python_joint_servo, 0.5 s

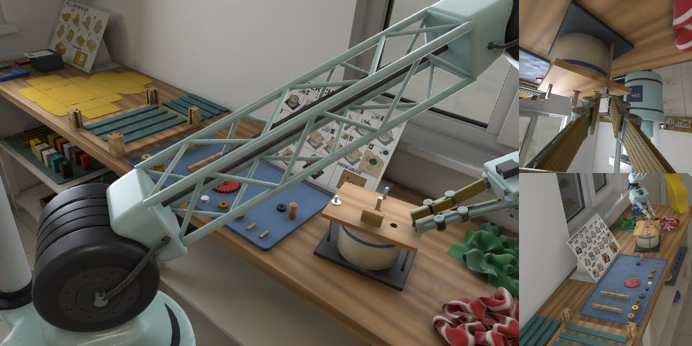R joints 28 59 75 16 106 13, 660 -230 172, -62 63 -47, -72 -70 0, 21. Torso joints 167. Base. Camera -148 -395 716, 67 53 -53, 65 -76 7
arm.servo_j([0.487, 1.035, 1.313, 0.285, 1.846, 0.232])
arm.gripper.move(0.021)
torso.move(0.167)
base.move(0.000, 0.000, 0.000)

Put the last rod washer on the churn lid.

arm.servo_j([0.487, 1.049, 1.312, 0.284, 1.833, 0.227])
arm.gripper.move(0.012)
